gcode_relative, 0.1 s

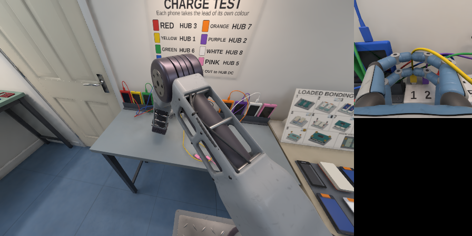R 955 357 949, 100 0 1, 0 -100 -3, 0, tips 19 -9 131, 18 6 131, -18 7 131, -18 -9 131. Base. Head 9 42. Camera 281 202 1415, 73 11 -67, 15 -99 0

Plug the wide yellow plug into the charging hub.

G91 G1 X-0.7 Y-0.2 Z-2.1
